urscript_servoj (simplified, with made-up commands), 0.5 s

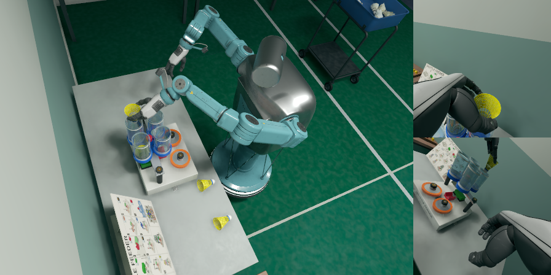R joints 125 82 -82 133 90 -80 37, 435 -297 302, 0 -1 -100, 96 28 -1, 42, tips 15 18 125, 21 76 125, 4 75 125. L joints 133 1 -102 65 67 -70 137, 711 -41 422, 56 -52 -65, -66 -75 3, 37, tips 15 -11 124, 16 -81 125, 6 -45 63. Torso joints 191. Base. Camera 821 619 1330, -31 -43 -85, -91 40 13
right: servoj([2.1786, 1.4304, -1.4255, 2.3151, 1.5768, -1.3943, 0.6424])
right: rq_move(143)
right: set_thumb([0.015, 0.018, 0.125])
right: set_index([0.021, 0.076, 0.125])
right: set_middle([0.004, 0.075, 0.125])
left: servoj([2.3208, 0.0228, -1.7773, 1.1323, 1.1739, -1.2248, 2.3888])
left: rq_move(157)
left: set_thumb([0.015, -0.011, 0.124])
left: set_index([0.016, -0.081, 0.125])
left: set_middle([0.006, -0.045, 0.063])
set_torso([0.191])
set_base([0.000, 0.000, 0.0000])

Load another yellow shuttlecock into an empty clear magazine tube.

right: servoj([2.1807, 1.4308, -1.4237, 2.3152, 1.5791, -1.3963, 0.6421])
right: rq_move(142)
left: servoj([2.2633, 0.0472, -1.8474, 1.2445, 1.0922, -1.1862, 2.5292])
left: rq_move(195)
left: set_thumb([0.015, -0.013, 0.124])
left: set_index([0.016, -0.079, 0.125])
set_base([0.000, 0.000, 0.0001])
